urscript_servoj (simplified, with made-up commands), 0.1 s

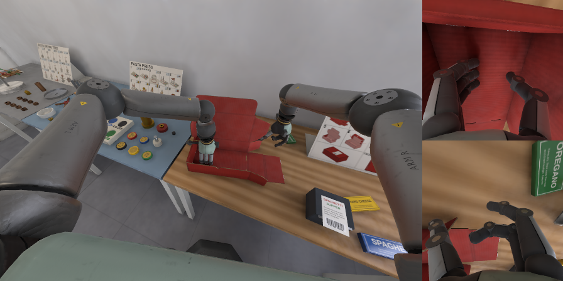R joints 99 15 -134 52 -62 28 -146, 685 -263 42, 1 -6 -100, 11 -99 6, 59, tips 0 -98 131, 23 -1 140, 0 -22 97, -23 0 140. L joints 93 21 -110 93 -68 -7 -19, 558 87 25, 15 0 -99, 99 -2 15, 49, tips 0 34 145, 23 -32 147, 0 -32 147, -23 -32 147. Torso joints 681. Base. Camera 129 11 626, 66 9 -74, 14 -99 0
right: servoj([1.7195, 0.2659, -2.3339, 0.9031, -1.0866, 0.4937, -2.5400])
right: rq_move(136)
right: set_thumb([0.000, -0.098, 0.131])
right: set_index([0.023, -0.001, 0.140])
right: set_middle([0.000, -0.022, 0.097])
right: set_ring([-0.023, 0.000, 0.140])
left: servoj([1.6262, 0.3659, -1.9189, 1.6311, -1.1920, -0.1144, -0.3295])
left: rq_move(156)
left: set_thumb([0.000, 0.034, 0.145])
left: set_index([0.023, -0.032, 0.147])
left: set_middle([0.000, -0.032, 0.147])
left: set_ring([-0.023, -0.032, 0.147])
set_torso([0.681])
set_base([0.000, 0.000, 0.0000])

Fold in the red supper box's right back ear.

right: servoj([1.7282, 0.3196, -2.3040, 0.9971, -1.0857, 0.4341, -2.4920])
right: rq_move(135)
right: set_index([0.023, 0.000, 0.140])
right: set_middle([0.000, -0.021, 0.098])
left: servoj([1.5987, 0.3652, -1.9408, 1.6394, -1.1576, -0.1717, -0.3215])
left: rq_move(137)
left: set_thumb([0.000, 0.035, 0.145])
left: set_index([0.023, -0.042, 0.149])
left: set_middle([0.000, -0.041, 0.150])
left: set_ring([-0.023, -0.042, 0.149])
set_torso([0.679])
set_base([0.000, 0.000, 0.0001])
